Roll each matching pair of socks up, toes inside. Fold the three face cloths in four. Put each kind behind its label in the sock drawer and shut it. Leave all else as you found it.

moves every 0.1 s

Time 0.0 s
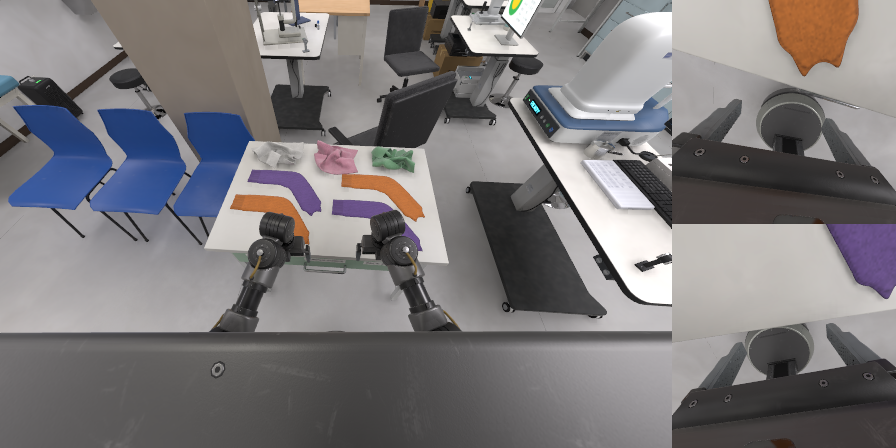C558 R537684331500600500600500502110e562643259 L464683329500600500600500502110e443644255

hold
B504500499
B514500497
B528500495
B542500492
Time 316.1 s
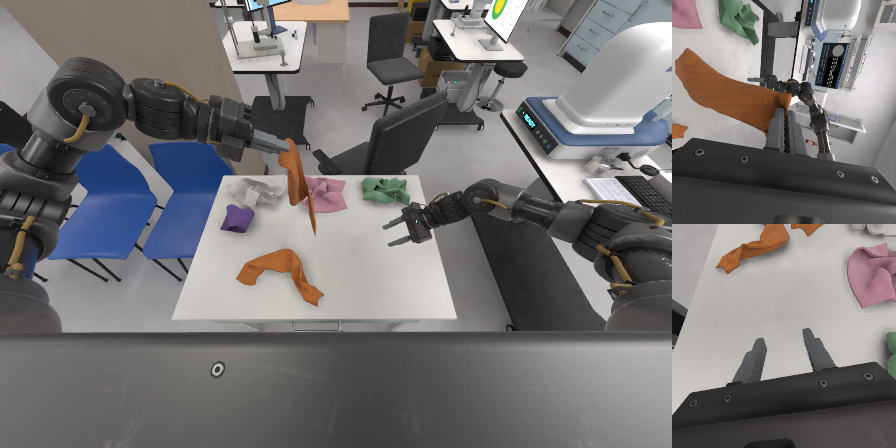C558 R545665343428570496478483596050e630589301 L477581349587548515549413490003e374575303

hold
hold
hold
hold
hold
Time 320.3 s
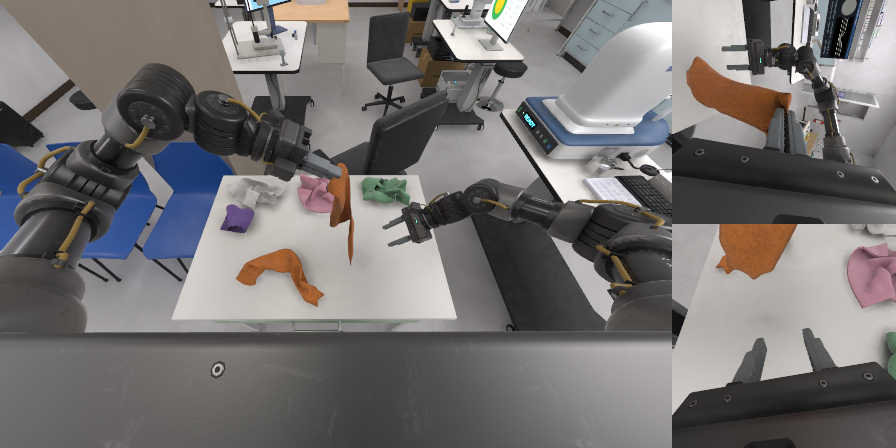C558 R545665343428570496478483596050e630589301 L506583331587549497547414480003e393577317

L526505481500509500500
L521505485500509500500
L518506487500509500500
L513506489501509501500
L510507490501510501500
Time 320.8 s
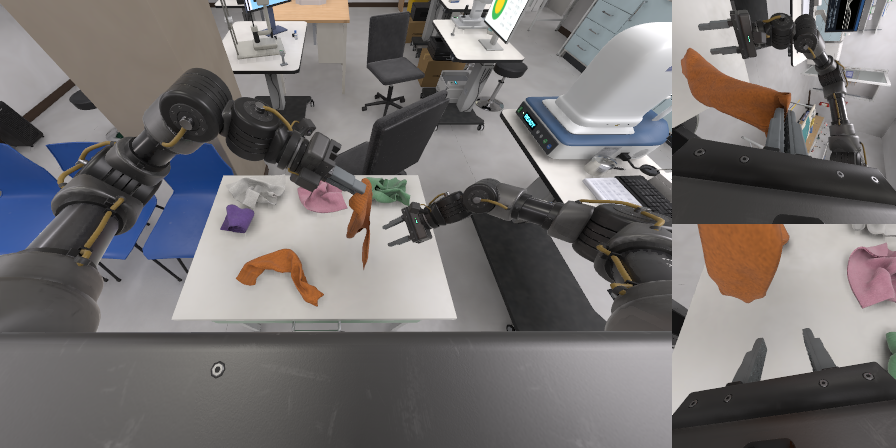C558 R545665343428570496478483596050e630589301 L516585324586549485545415473003e404578322

L507507493500510500500
L504507495500509500500
L499509498501506501500
L494512502501504502500
L486517507502502503500
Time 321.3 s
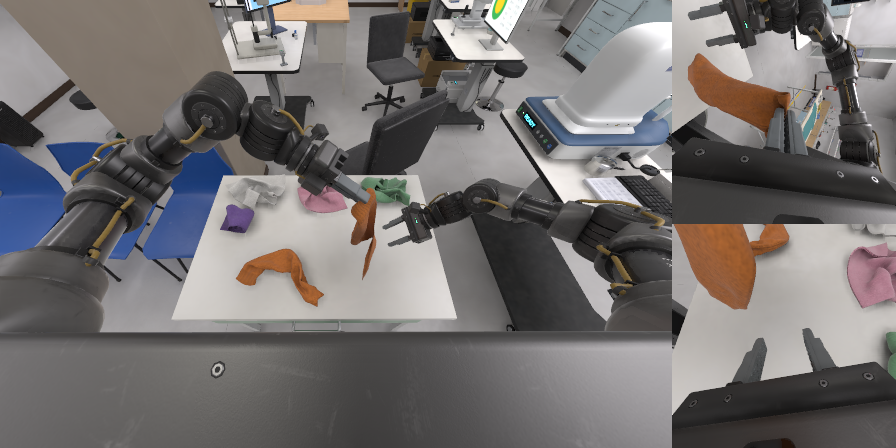C558 R545665343428570496478483596050e630589301 L518590321582551473542416466003e407579323

L480522512502501503500
L475525514502501503500
L474526515502501502500
L475524515503500503500
L476523514503499504500
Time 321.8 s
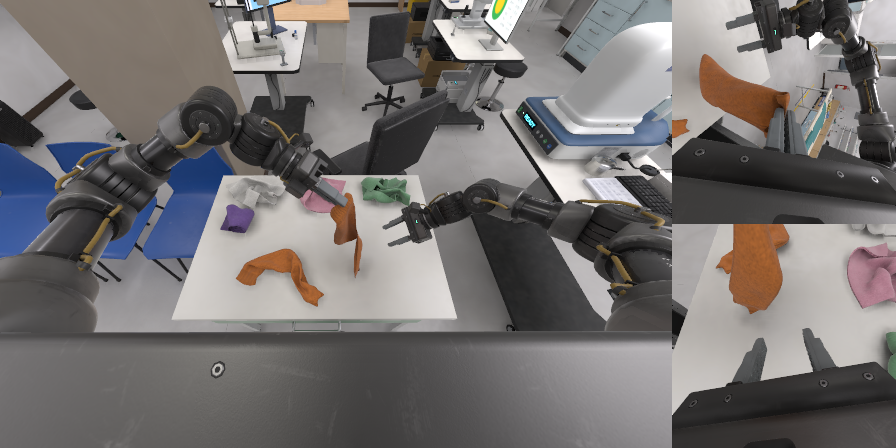C558 R545665343428570496478483596050e631589301 L506602328579556474545419462003e399581319

L478522513502499504500
L479523513502499504500
L478523513502498504500
L478522513503498504500
L478522513503498504500
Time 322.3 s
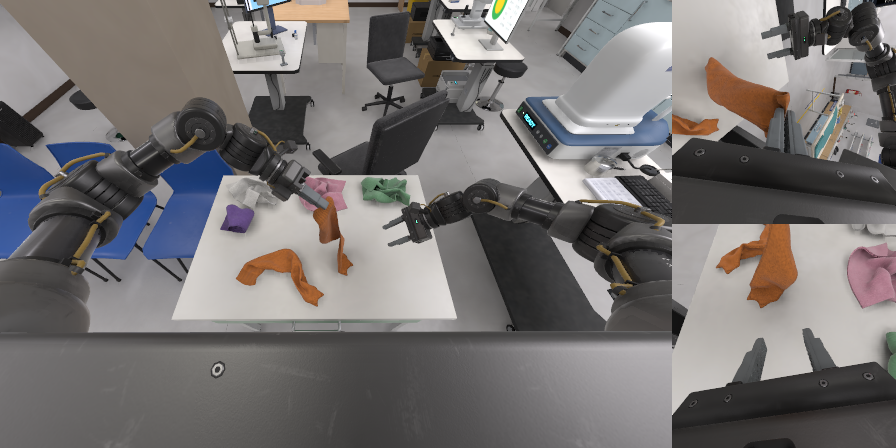C558 R545665343428570496478483596050e630589301 L495613334576562478551424461003e393581315

L478522513503498504500
L479522512502498504500
L479523512502498505500
L479523512502497505500
L479523513503496505500
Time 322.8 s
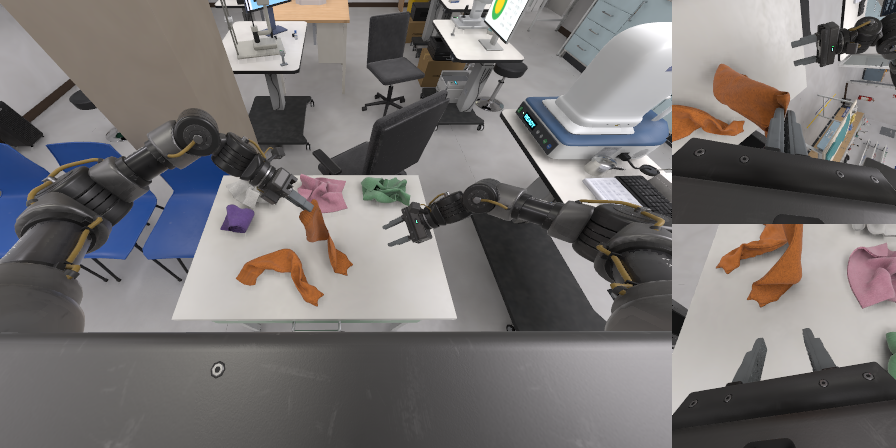C558 R545665343428570496478483596050e630589301 L486623340572567483557428460003e389582312

L479523512503495504500
L479523512502495504500
L479523512502494504500
L480523512502494505500
L484520510502495504500
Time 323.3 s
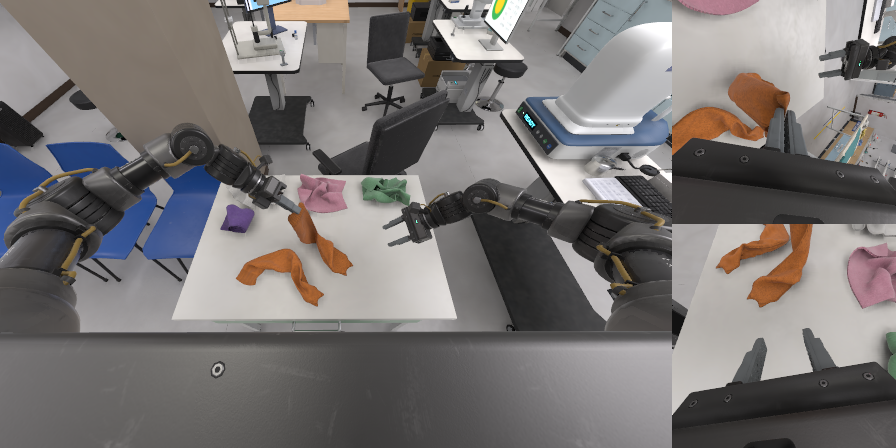C558 R545665343428570496478483596050e631589301 L474636347568573492566435463003e385585308

L488514507502497503500
L493508503501498502500
hold
hold
hold
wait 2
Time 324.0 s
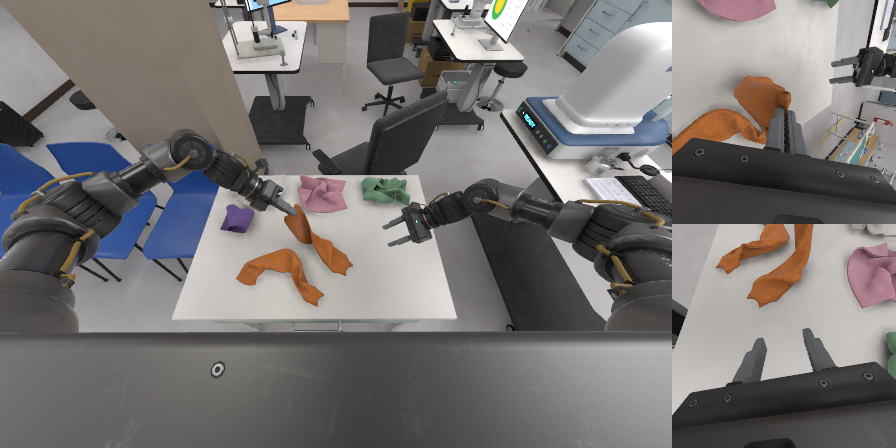C558 R545665343428570496478483596050e630589301 L471640348566575495569437465003e384585307

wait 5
L500499500503503500500
L501498500506507500500
L502497499509511500500
L503496498511514500500e500492504
L503496498513515500500
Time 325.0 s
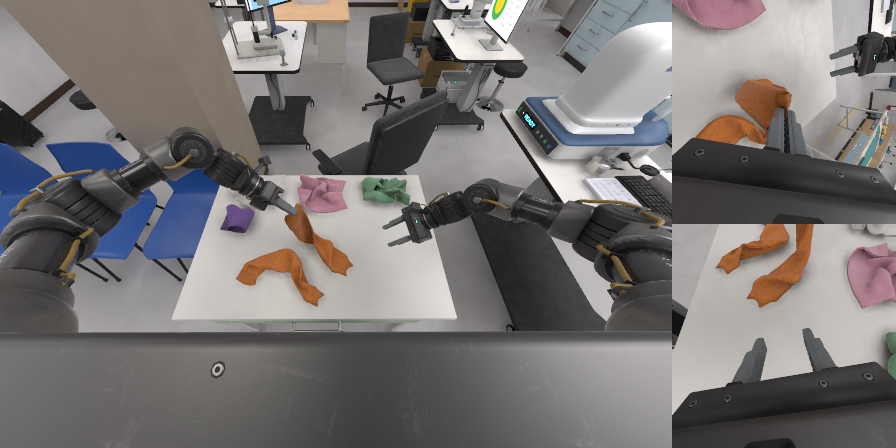C558 R545664343428570496478483596050e630589301 L472639348565576495564442449003e384584308

L503495498514516500500
L502496498514516500500
L502496499513516500500
L502497499513516500500
L502497499513516499500
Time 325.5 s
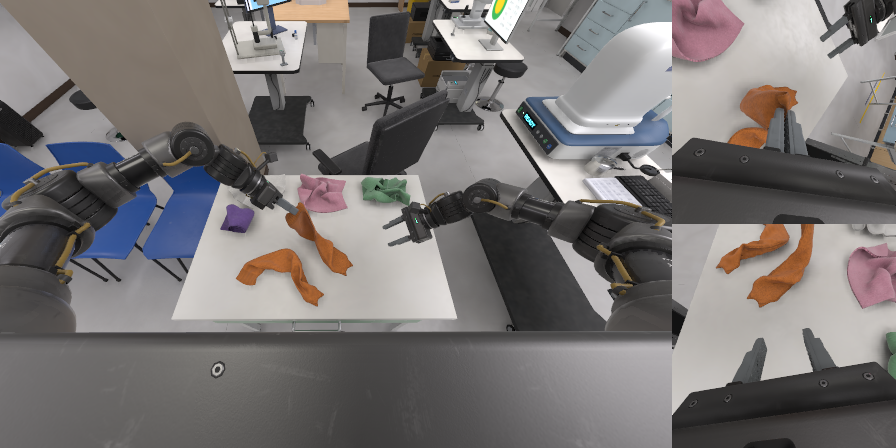C558 R545664343428570496478483596050e631589301 L473636348563577495546457422003e384581309

L501497499514516499500
L500497500514516500500
L500498500513516500500
L500498500513516500500
L500498499513516500500
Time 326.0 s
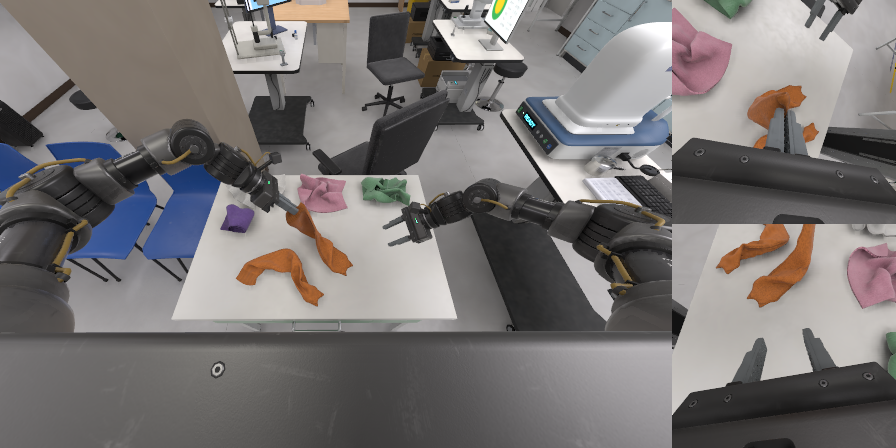C558 R545664343428570496478483596050e631589301 L473635347562578496522477405003e384579310

L500498499513516500500
L500498499512516500500
L500498500513516500500
L500498500513517500500
L500499500513516500500
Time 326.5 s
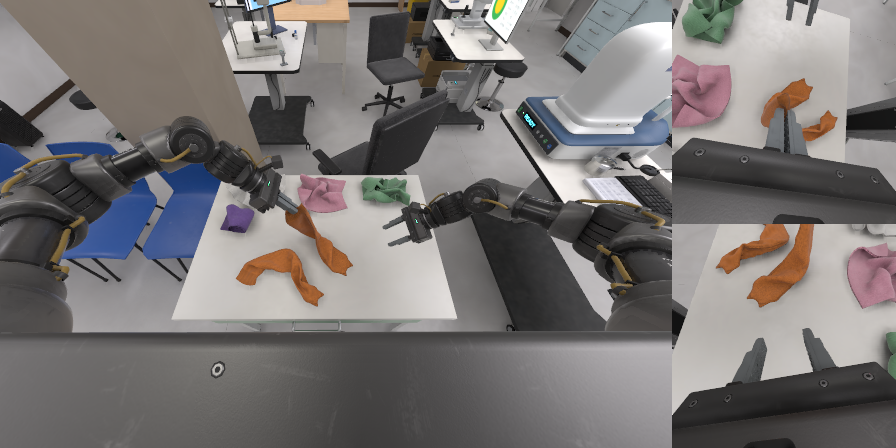C558 R545664343428570496478483596050e631589301 L473634347561579496494499400003e384576311

L500499500513516500500
L500500500513516500500
L500499500512516500500e501493503
L500500500512517500500
L500500500512517500500
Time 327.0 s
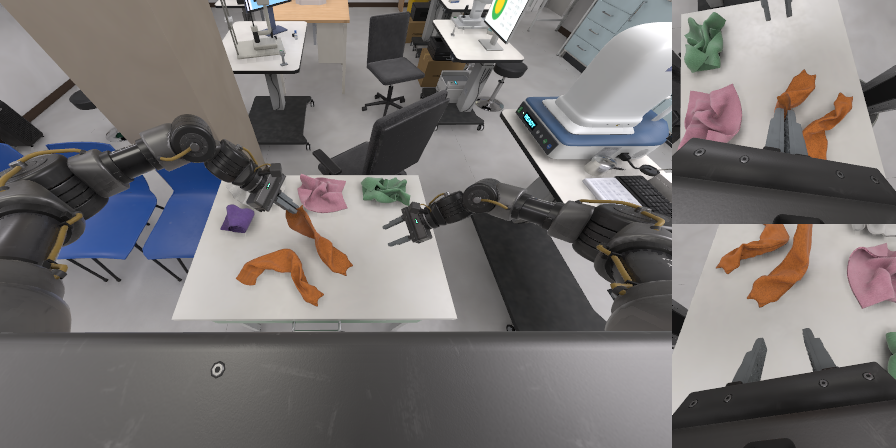C558 R545664343428570496478483596050e631589301 L473634347560580496467520408003e384574312

L499501500512517500500
L499500500512516500500
L499501500512516500500
L499501500513517500500
L499501501513517500500
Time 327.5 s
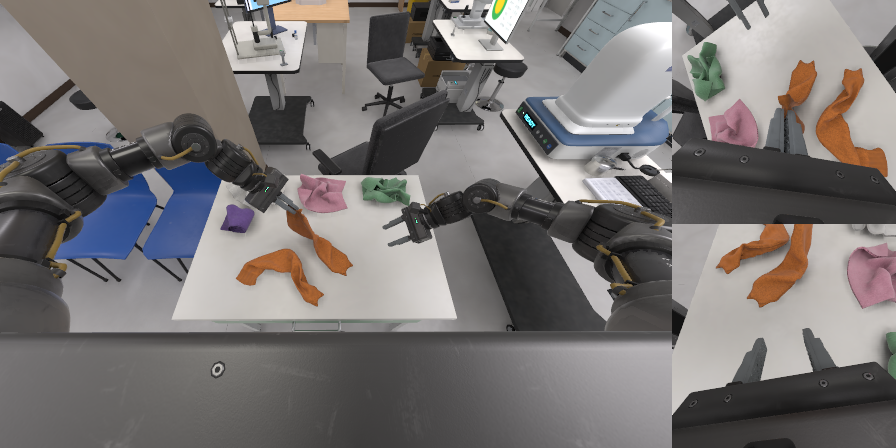C558 R545665343428570496478483596050e630589301 L473635347558581496445536425003e384572312

L499501501512517500500
L499501501512516500500
L498501501512516500500
L498501500512516501500
L498502500512517501500
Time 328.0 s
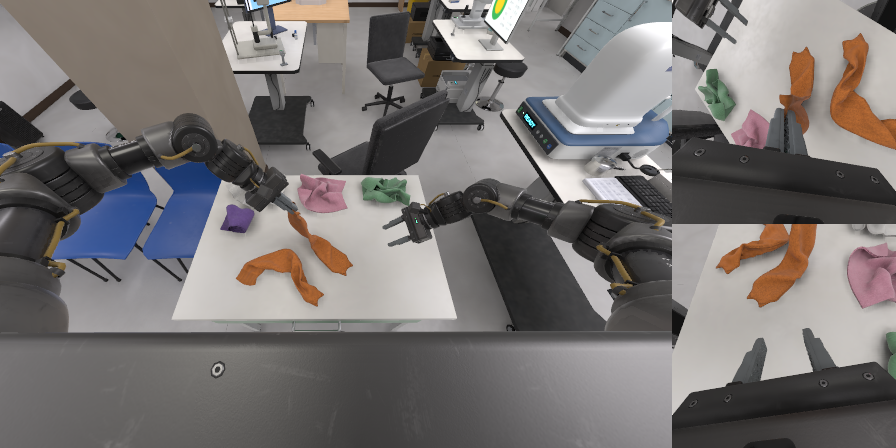C558 R545665343428570496478483596050e630589301 L472636348557582497425550456003e384571313

L499502501512518500500
L498502502511517500500
L497502501511517500500e500493502
L497503501512517500500
L497503501512517500500
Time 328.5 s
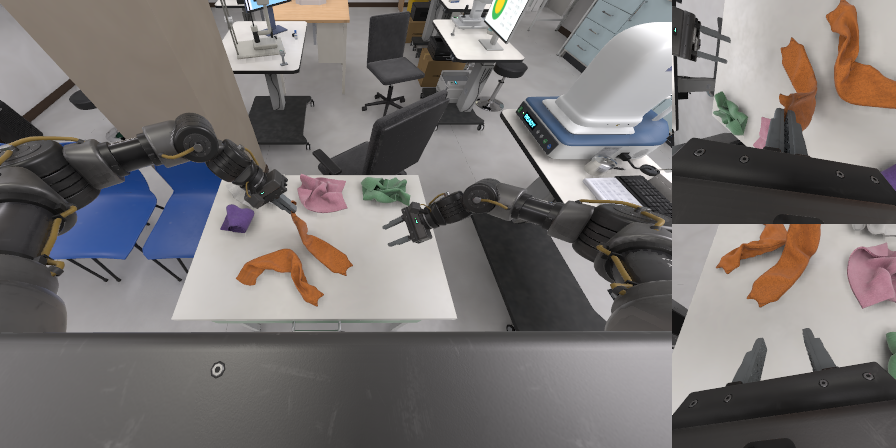C558 R545664343428570496478483596050e630589301 L471637348555583497417555490003e384568314

L497503502512517501500
L496503502511517501500
L497504502511517500500
L497504502511517500500
L497504502510514500500
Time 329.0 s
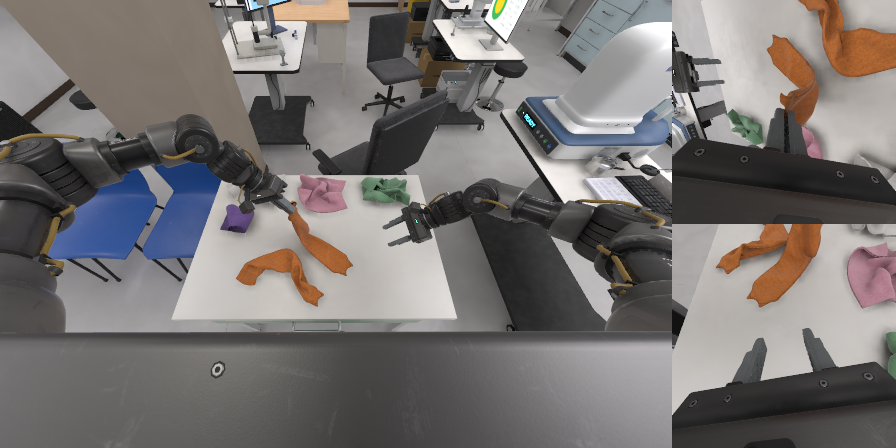C558 R545664343428570496478483596050e630589301 L470639349554584498419552525003e384567314

L497503501507510500500
L498502500504506500500
hold
hold
hold
hold
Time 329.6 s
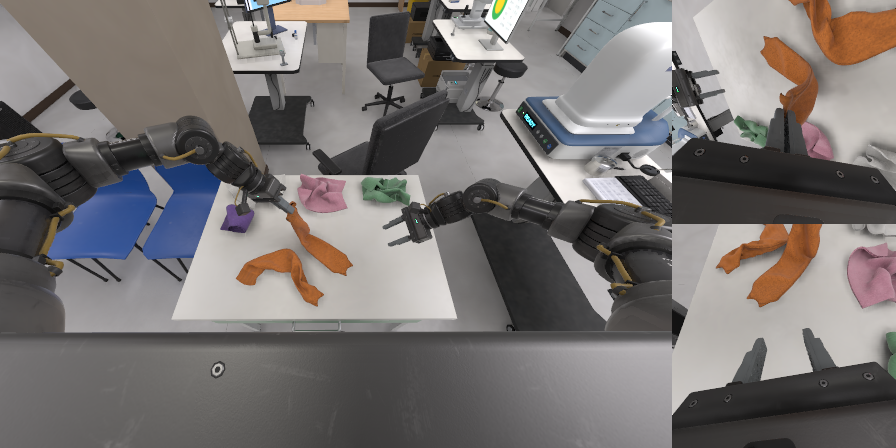C558 R545664343428570496478483596050e630589301 L469639350553585498422550537003e384567314

L496504503500498501500
L491509507500496501500
L485517510499494502500
L481521513499493502500
L479524513499492502500
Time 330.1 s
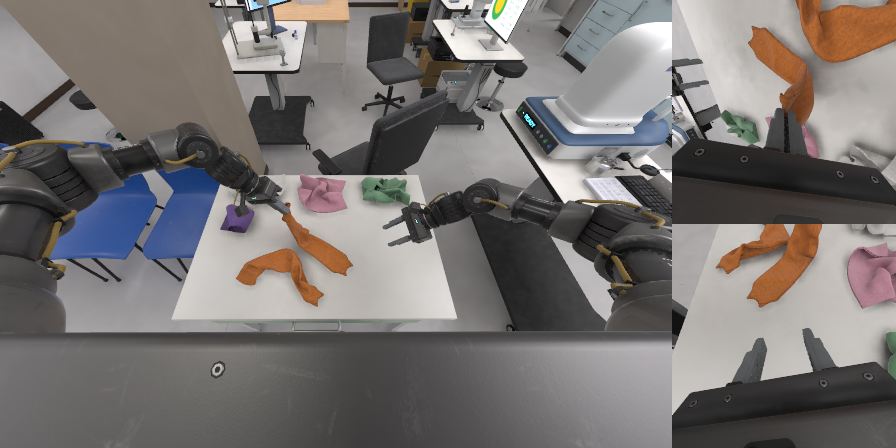C558 R545664343428570496478483596050e630589301 L463646354551586501418549529003e384569313

L479524512500492502500
L479525511500492503500
L478524510500491503500
L477526509499490504500
L477525509499490503500
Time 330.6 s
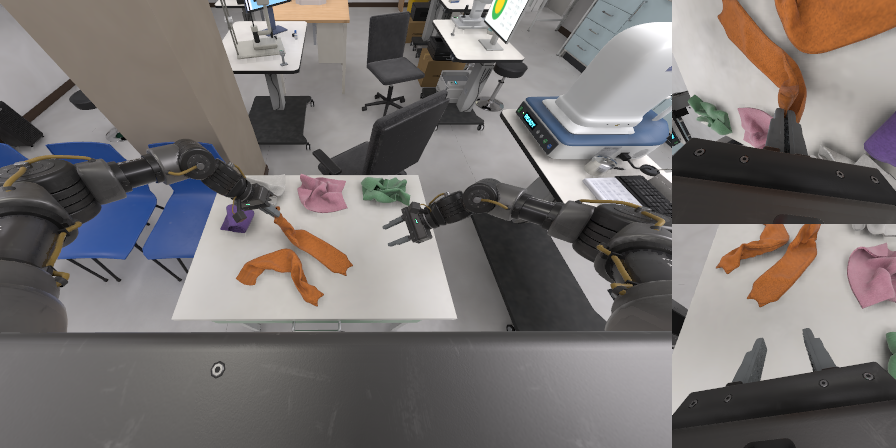C558 R545664343428570496478483596050e630589301 L453657359547588507413545517003e382575310

L477526508499490503500
L476526507500490504500
L476527505500490504500
L477525503500491504500
L478525501499492503500
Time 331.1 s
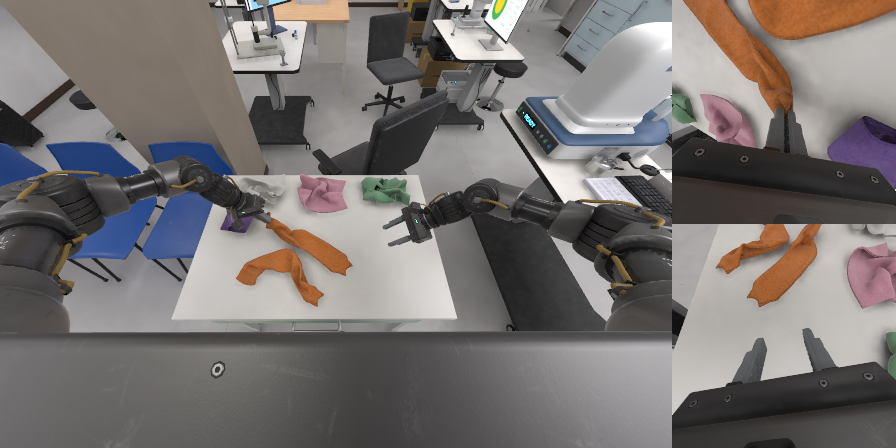C558 R545664343428570496478483596050e631589301 L440672362540591513408540501003e381580307

L478526500498493504500
L477527500498493504500
L478526500499494504500
L481522499499495503500
L486515499499496502500
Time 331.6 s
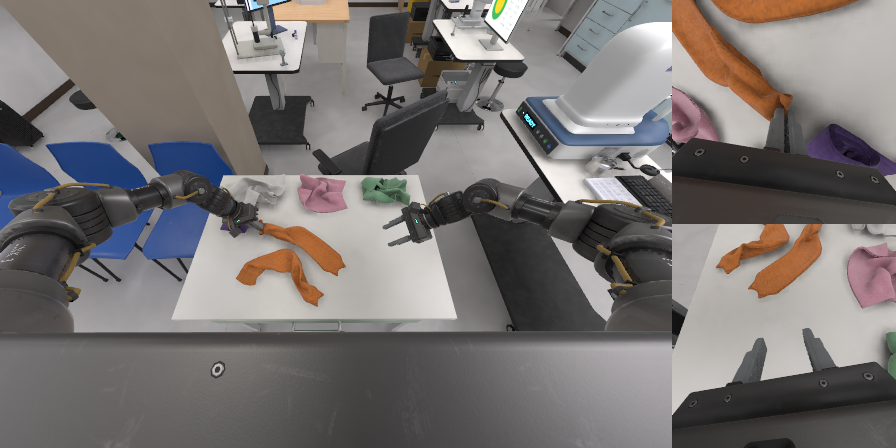C558 R545664343428570496478483596050e631589301 L430684361533593514407535490003e382586305

L492508499
L497503500500499501500
hold
hold
hold
L501498500499496500500e500496502
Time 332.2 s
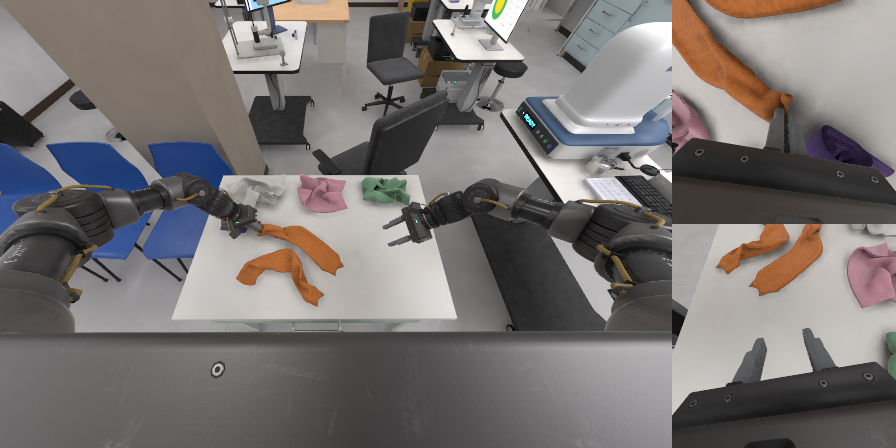C558 R545664343428570496478483596050e630589301 L429685361532594514407534489003e382587305

L502496500497491499500
L503493499495486498500
R500500500 L503492498494483498500
L504490499494481498500
L504490499494480498500
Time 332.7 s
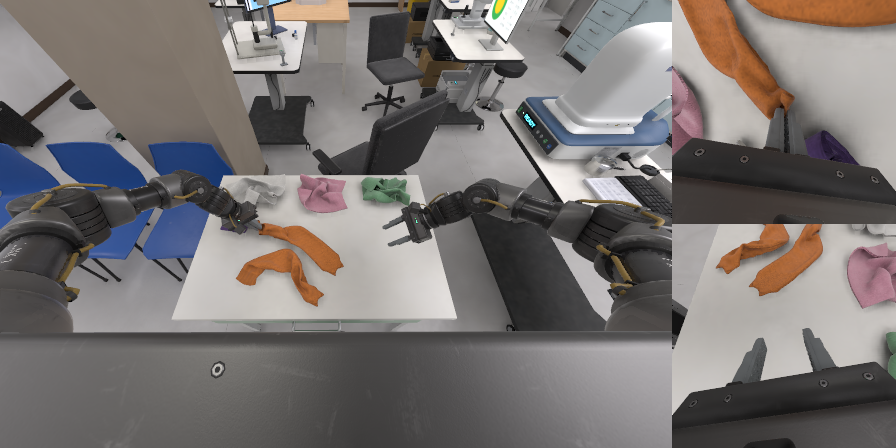C558 R545665343428570496478483596050e630589301 L430683361531594515412535468003e381586305

L505490499494480497500
L505490500493480497500
L506490500493481497500
L506490499493481498500
L506489499494480498500
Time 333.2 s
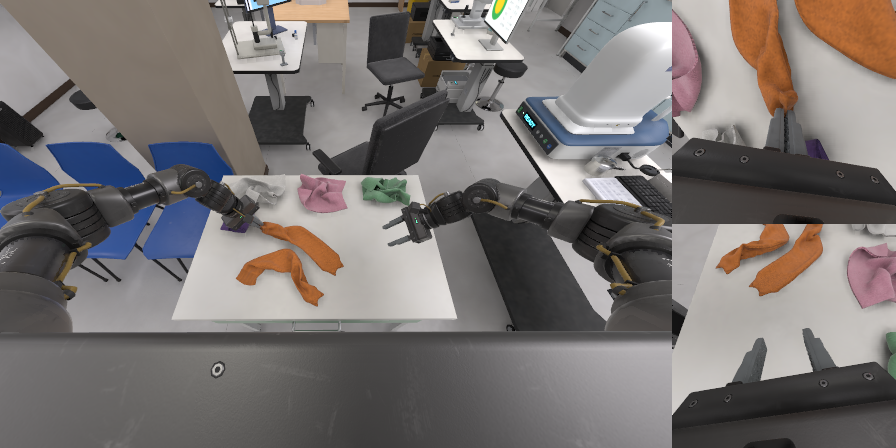C558 R545664343428570496478483596050e630589301 L433677361531594515432533434003e381586304

L506489499494480498500
L506489499494480498500
L507489499494480497500
L507488499494480497500
L507488499494480497500
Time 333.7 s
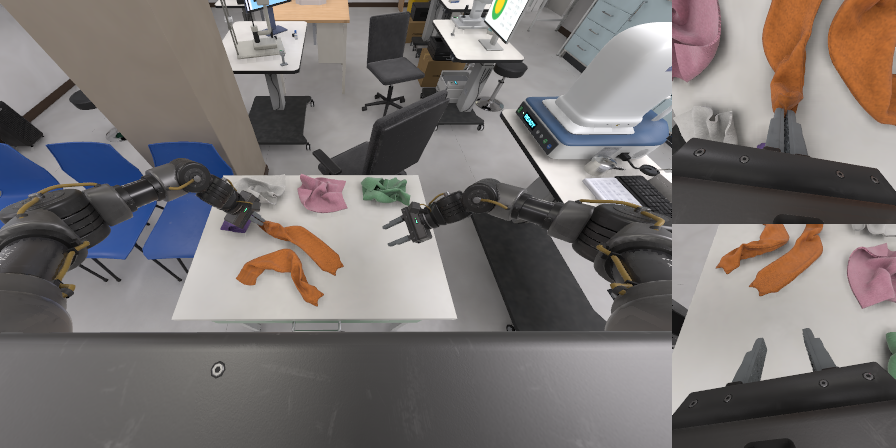C558 R545664343428570496478483596050e630589301 L436672361530594516460527412003e380586304

L507488500494480498500
L508488499494481498500
L509487500494480497500
L509487500494480497500
L509487500494480497500
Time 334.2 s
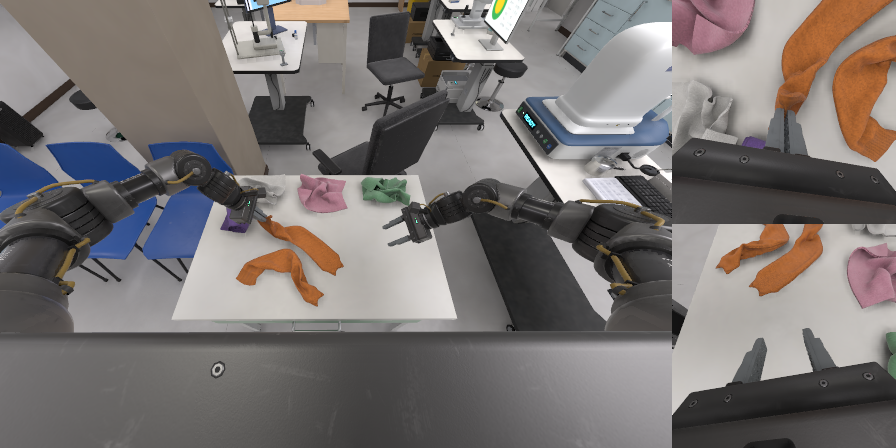C558 R545664343428570496478483596050e630589301 L439666360529594516490520402003e381586304

L509487499494481498500
L508489499495484498500
L506492499496488499500
L503495500498494499500
hold
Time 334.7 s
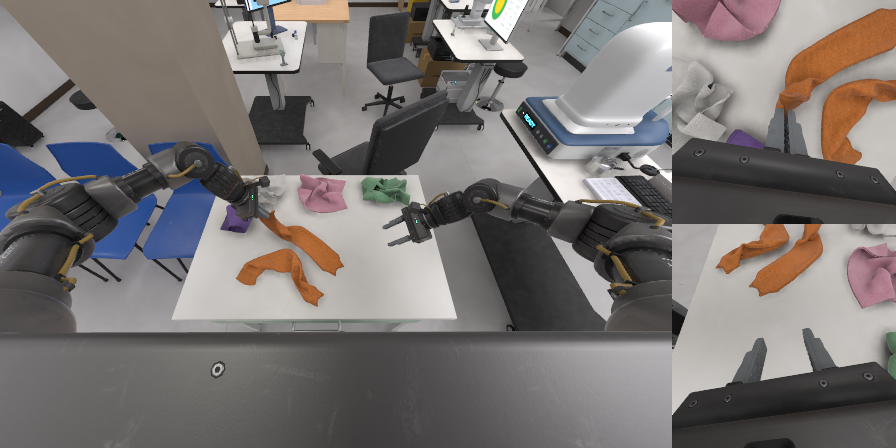C558 R545664343428570496478483596050e630589301 L443661360527595516518511402003e383585306

hold
hold
L500497497501503501500
L500493494503508502500e494492499
L500490490505513502500
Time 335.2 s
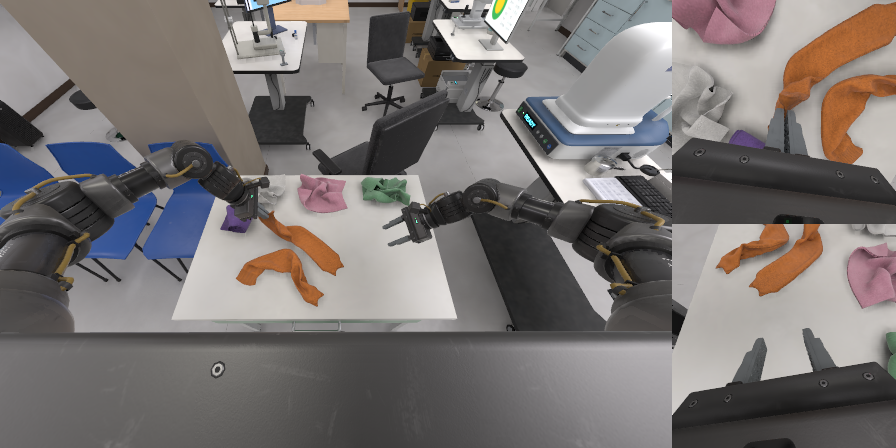C558 R545664343428570496478483596050e630589301 L443659359527595516513513402003e382584306

L499489488506517502500
L499492486506519503500
L498495487506519503500
L497499488506520503500
L495502489506520503500
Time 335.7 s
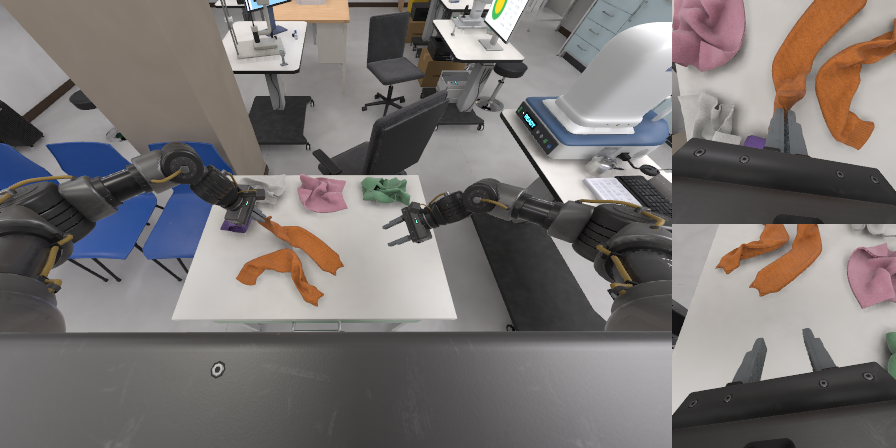C558 R545664343428570496478483596050e630589301 L442656353528594518478524405003e377581303

L490508489506520504500
L487514489507519504500
L483520489507519503500
L481523490507519503500
L480524492507519504500
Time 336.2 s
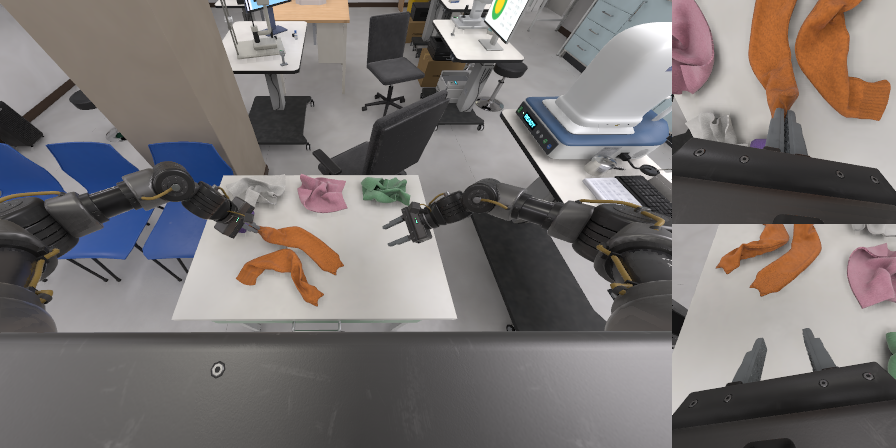C558 R545664343428570496478483596050e630589301 L436663348528594519450531419003e371583296

L482522493507520504500
L483522494507520504500
L484522495507519504500
L483523495507519504500
L484522496506519504500
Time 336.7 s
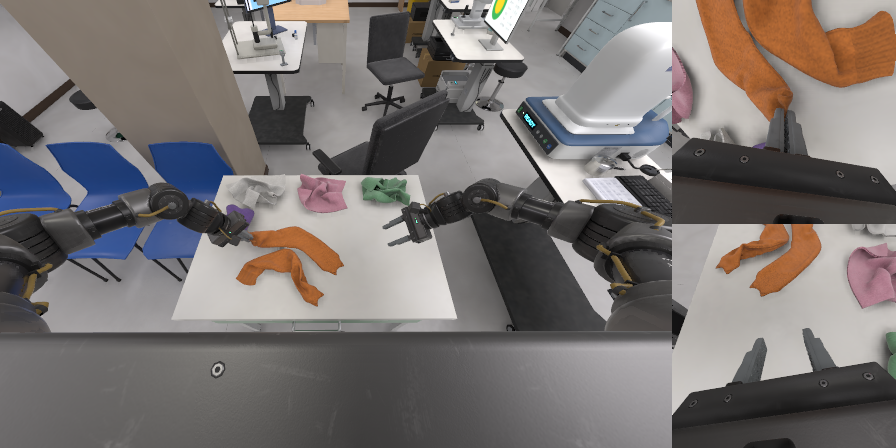C558 R545664343428570496478483596050e630589301 L426676345528594520422534447003e368586290

L486519497505516503500
L490513499504511502500
L495508499502506501500
L499503499
hold
hold
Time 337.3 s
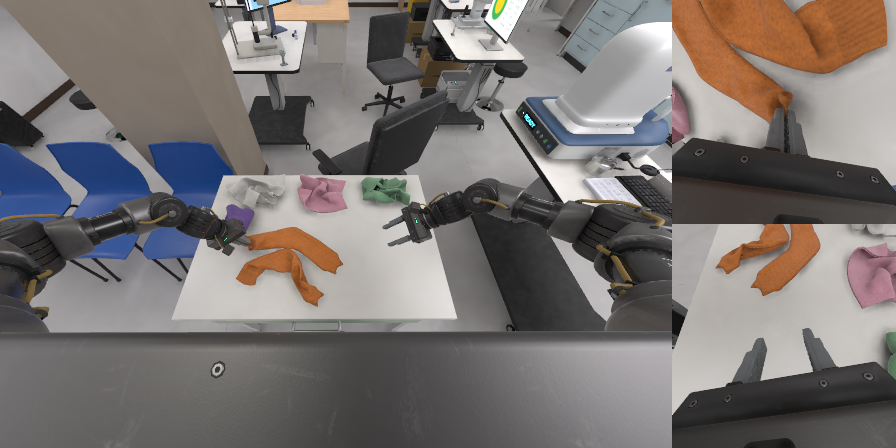C558 R545664343428570496478483596050e630589301 L423681344528594521415534460003e367587288

hold
R496500495501500498500 L497507500501503500500
R491500489501499495500 L494514499501506500510
R484500482501498492500 L491515498500508500505
R479500478502496490496 L490511498500507500520
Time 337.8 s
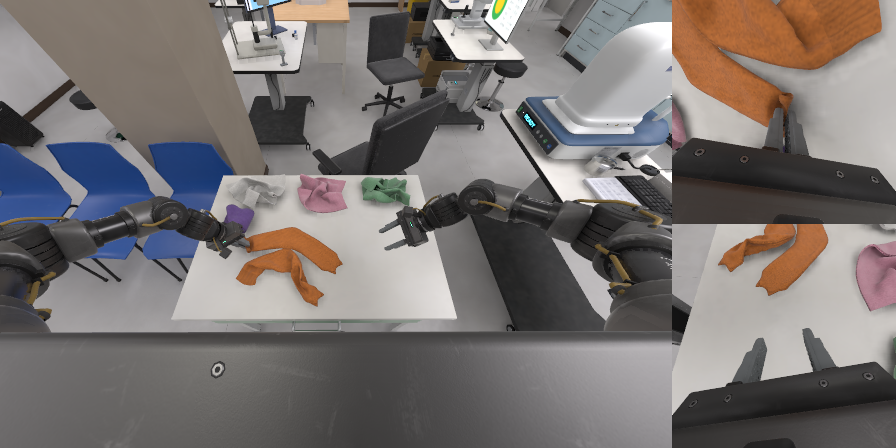C558 R540665338434575496475483595050e630589302 L420685344530594519412534467011e368589288

R476502476502495489500 L489505497500505501500
R474503477501495489494 L490500496500502501518
R474504478501495489500e475500521 L493495496500499501500
R473504479501495489500 L495493496499496501500
R472504479502495490500 L497490496499493501500
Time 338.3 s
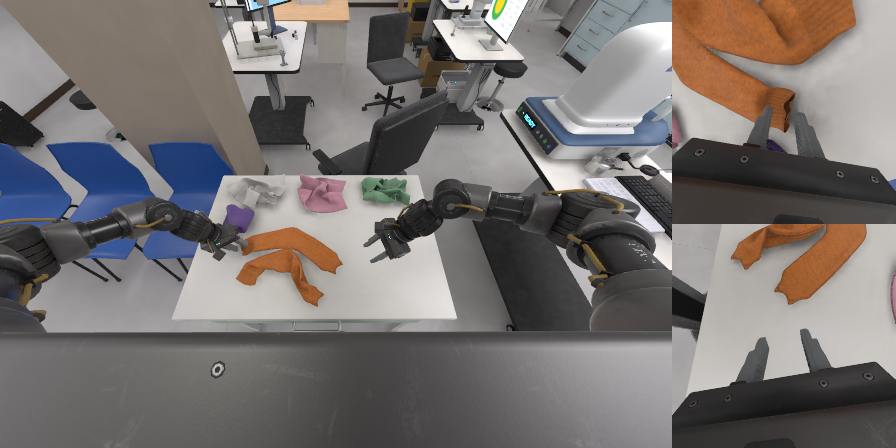C558 R528666327449586493464486592044e620589310 L417685342528594518412533466031e366587286

R470504478502495490500 L498487496499491502505
R471504479502495490500 L499484494498491502500
R471503480502494490497 L499482494498491503500e494488500
R471504480503494490500 L499483493498491502500
R472504481503495490500 L499486492498491502504
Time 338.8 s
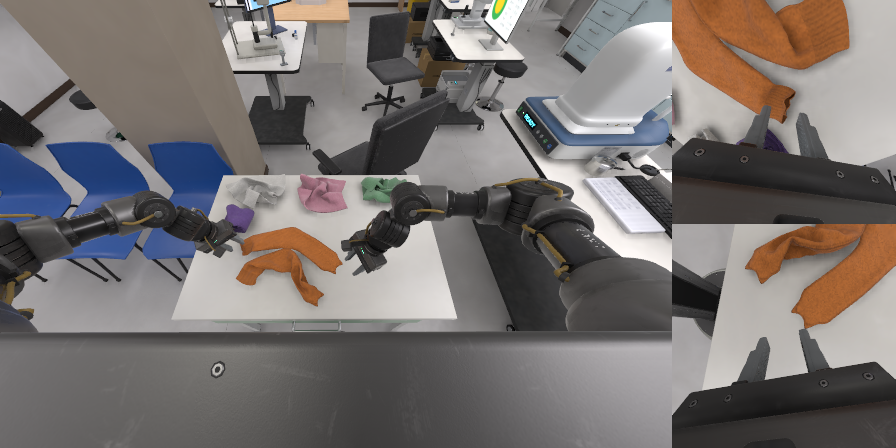C558 R513668316465593493454489588041e600592320 L416677339522596520417529452040e363583285

R475505482503495490500 L499490491498490502500
R477504484502495491500 L500493490497489503500
R477504484503496492500 L502497486496487503500
R477503484503496494500e455498507 L505499482495485502500
R478504483503496494500e455493507 L508500476495484502500
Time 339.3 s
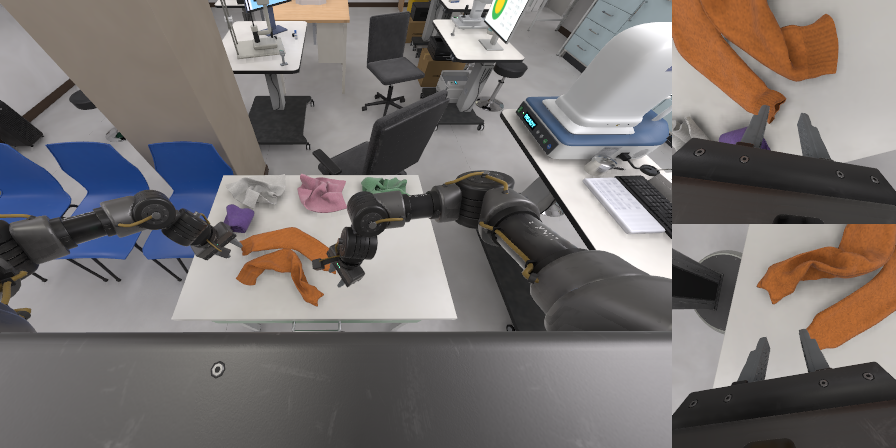C558 R502670308478597496446491584041e577592325 L417674332514597518429522433040e363582285

R478503484503497494500e452487508 L510500472495483502500
R478504484503497494500e451485506 L511500470495483502500
R479503485503497494500e451485503 L511500469495483502500
R481504486503496494500e455490499 L512500470495483502500
R484505487503496494500e458491497 L512501471494483502500
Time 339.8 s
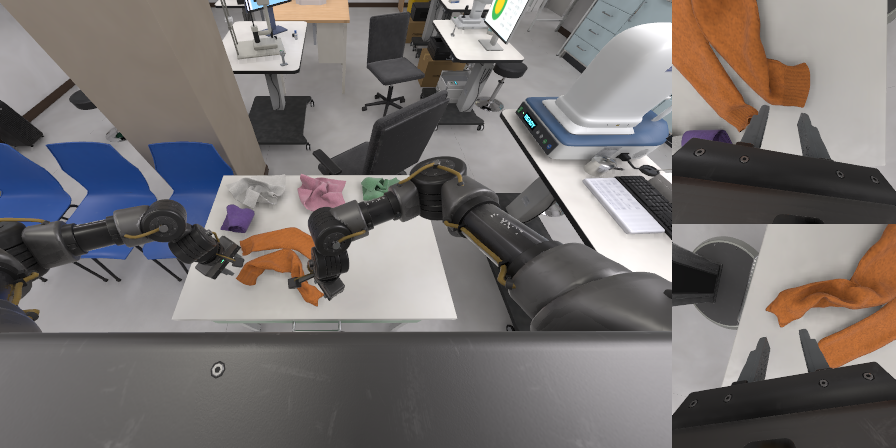C558 R492673301488599500440493580041e554586327 L423674318506599513451514414040e365585286

R488506490503497494500e462492495 L511500476494483502500
R491507493503497494500e467492494 L508500481495484502503
R494510495502497495500e475498493 L506504486496485502500
R497512497502498496500 L503508492496488502500e508504509
R499515499501499498500 L501514497e507502508
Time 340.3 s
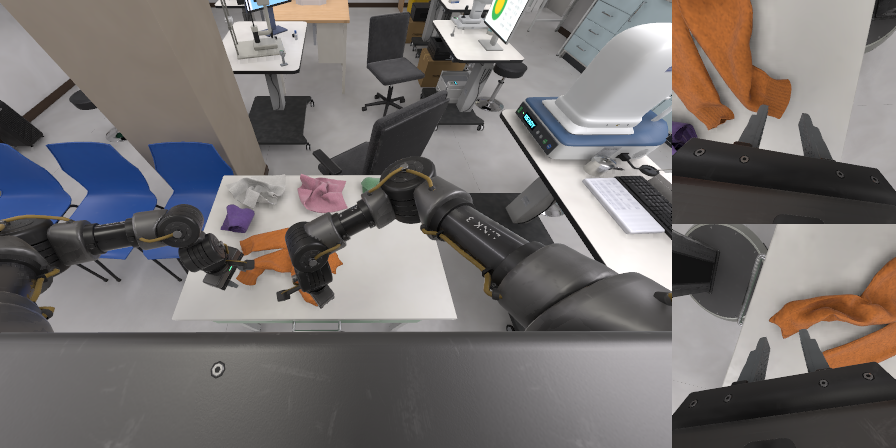C558 R488677298497600504436495577041e539584324 L426677310501600506473506404043e369588290

R500515500 L500517500e504502504
R501510501 L500513500
L500506500500500500500
hold
hold
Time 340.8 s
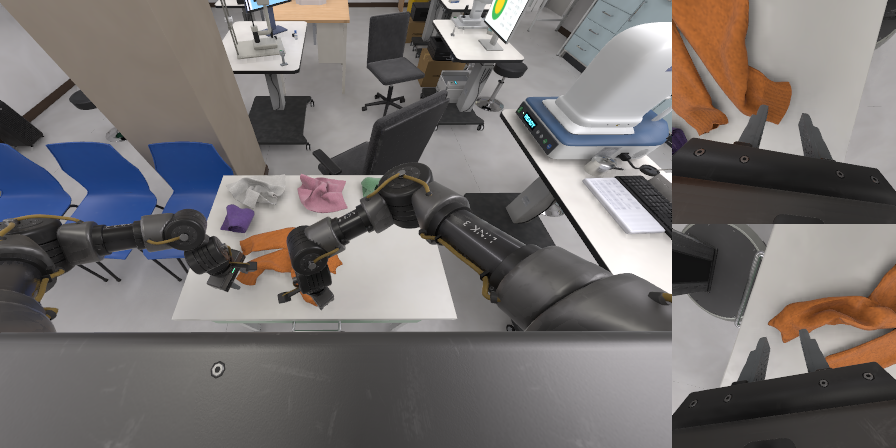C558 R488681298497600504436495577041e539587322 L426681310501600505474506404043e370589291

hold
R500504500 L500503500
R500507501 L500506500
R500509501 L500509500
R500509501 L500509500
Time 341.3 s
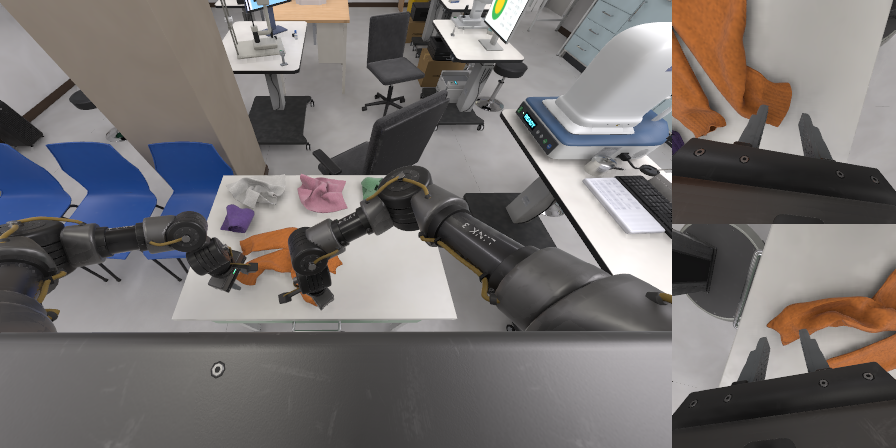C558 R488683298497600504436495577041e539588322 L426683310501600505474505404043e371590291

R500509501 L500509500
R501508501 L499508501
R501505501
L500502500500500499500
hold
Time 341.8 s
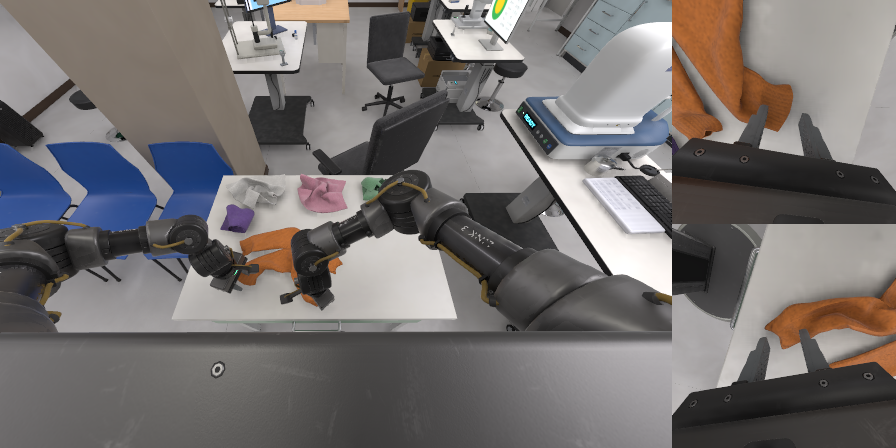C558 R488686298497600504436495577041e539590321 L425686311501600505474506404043e371591290

L500500499
hold
R500500500500499500500
hold
R500502500 L500501500
R499503500 L500503500
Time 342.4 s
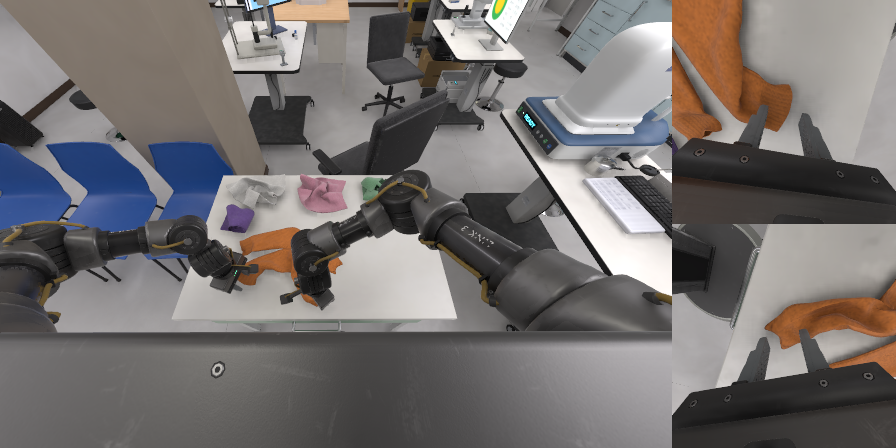C558 R488686299497600504435495576041e539590321 L425686310502600505474506404043e370591289

R499504500 L500504500
R500504500 L500505500499500500500
R501505500 L500505500
R501505500 L501504500
R500504500 L501504500
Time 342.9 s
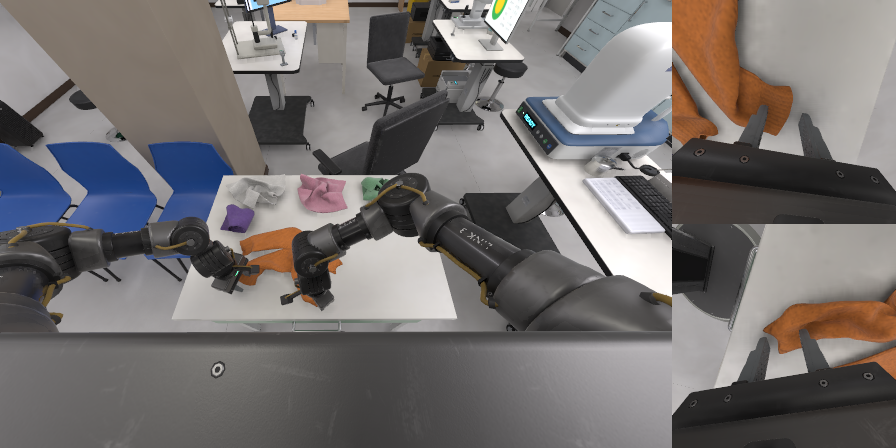C558 R488689299497600504435495576041e539592320 L425689310502600504474505404043e371593289

R500504500 L500504500
hold
R500500500 L500500500
hold
hold
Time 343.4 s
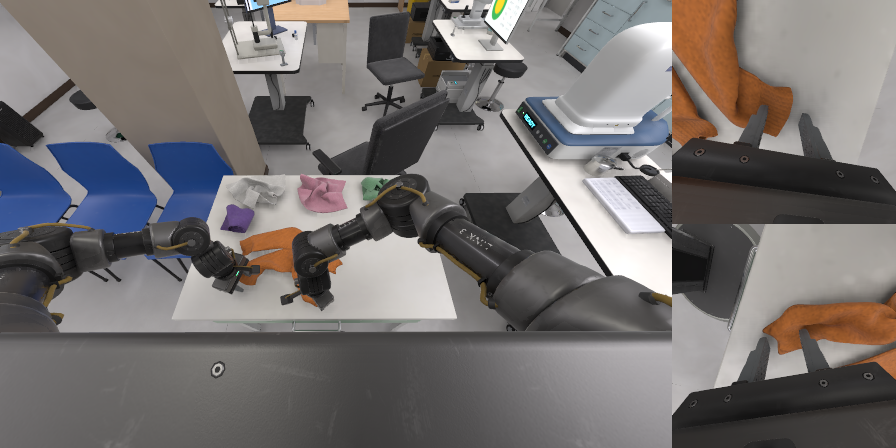C558 R488689299497600504435495576041e539592320 L426689310502600504474505404043e371593289

hold
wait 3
R500501499 L500501500
hold
L500502500
R499502500500500500494 L500502500500500501492
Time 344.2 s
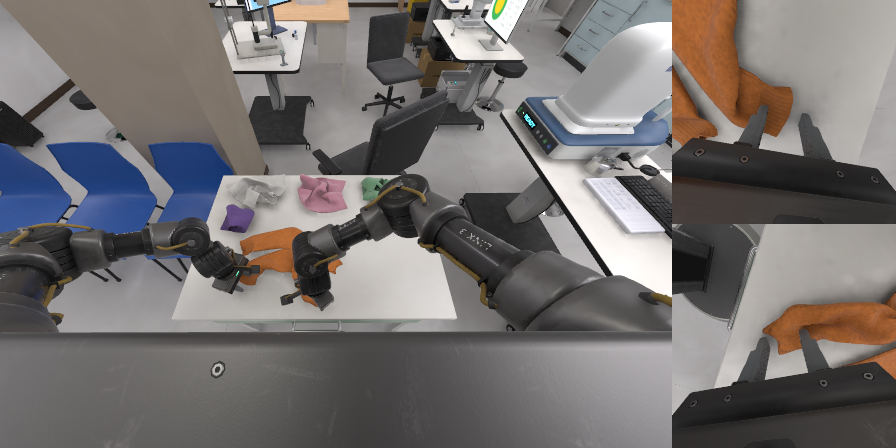C558 R488689299497600504435495576041e539592320 L425689311502600505474505404043e371593289

R499502501 L500502502
R498501502500500500487 L501502503500500500485
R497501503 L501501504
R497501504500500500492 L501501503500500500493
R497501503 L501502504
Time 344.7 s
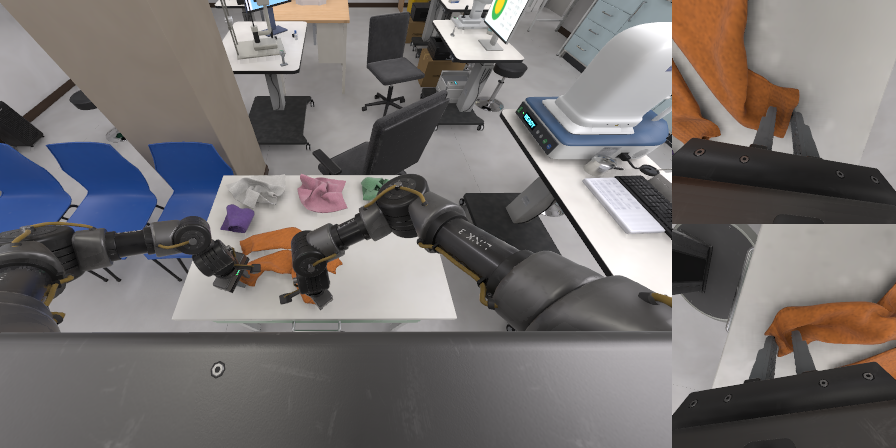C558 R487689300497600504436495576020e539592320 L426689312501600505474505404021e372593290

R498502503500500500493 L501502503500500500493
R498501503 L501501504
R498501503500500500495 L501501503499500500494
R498502503 L501502504
R498502503500500500495 L502502504500500500495
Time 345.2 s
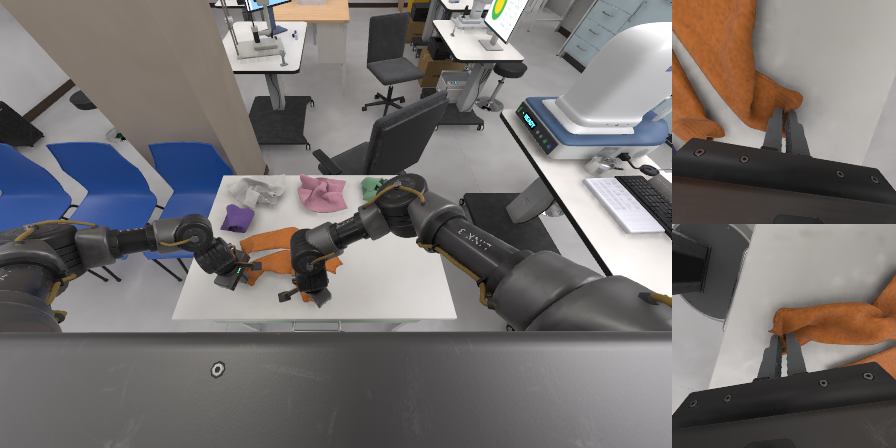C558 R486689301497600504436494576008e538592320 L426689313501600505474505404007e373593291

R498501503 L502502504
R498501503 L501502503
hold
hold
R499502501500500500490 L500501501
